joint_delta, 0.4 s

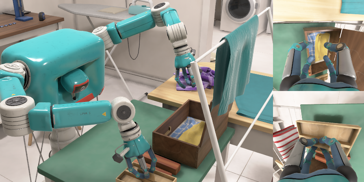R joints 84 56 -71 82 77 -74 -89, 630 -270 84, 37 0 -93, -66 70 -27, 9, tips 0 -10 122, 11 0 122, 0 11 122, -11 0 122. L joints 110 58 -88 94 -85 75 103, 566 195 187, 35 -2 -94, 68 70 24, 44, tips 0 29 123, 29 0 123, 0 -29 123, -29 0 123. Torso joints 318. Base. Camera 1025 -934 737, -48 76 -44, 85 53 -1

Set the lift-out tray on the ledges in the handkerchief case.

R585440501478525428559491t500519487i470500478m500472479r529500478 L500500500500500500500501t500501500i500500500m500500500r500500500 B500500500
